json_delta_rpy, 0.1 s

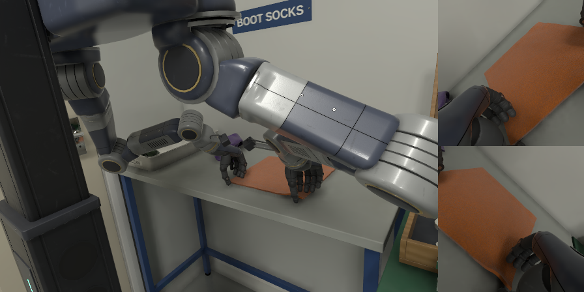R 403 -200 16, 7 1 -100, 99 13 7, 39, tips 14 20 124, 21 75 125, 4 74 125, -12 75 122, -28 77 109. L 407 21 17, 7 -1 -100, -99 15 -7, 40, tips 15 -20 124, 21 -74 125, 4 -75 125, -12 -75 122, -27 -77 109. Base. Camera -247 -522 384, 71 64 -29, 64 -76 -11

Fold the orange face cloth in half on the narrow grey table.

{"right": {"position": {"x": 0.3, "y": 0.0, "z": -0.2}, "grip": 0.40, "thumb": {"thumb_x": 0.2, "thumb_y": 2.2, "thumb_z": -0.3}, "index": {"index_x": -0.2, "index_y": -2.1, "index_z": -0.8}, "middle": {"middle_x": 0.0, "middle_y": -1.8, "middle_z": -0.1}, "ring": {"ring_x": 0.0, "ring_y": -2.0, "ring_z": 0.0}, "little": {"little_x": 0.1, "little_y": -2.2, "little_z": -0.2}}, "left": {"grip": 0.39, "thumb": {"thumb_x": -0.1, "thumb_y": -3.3, "thumb_z": 0.1}, "index": {"index_x": 0.0, "index_y": 2.0, "index_z": 0.0}, "middle": {"middle_x": 0.0, "middle_y": 2.5, "middle_z": 0.0}, "ring": {"ring_x": 0.0, "ring_y": 2.0, "ring_z": 0.0}, "little": {"little_x": 0.0, "little_y": 1.6, "little_z": 0.0}}}
